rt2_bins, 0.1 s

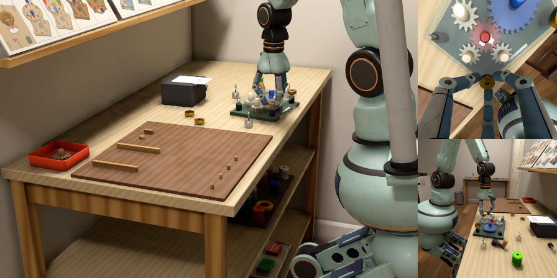R 260 -179 59, -1 0 -100, -100 -5 1, 28, tips 0 -23 147, 20 8 147, -18 13 147. Base. Camera -100 1387 554, 32 -88 -36, -94 -33 -1

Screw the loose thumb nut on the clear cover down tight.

0 128 128 134 128 128 131 183 128 126 128 130 131 128 126 128 128 128 128 128
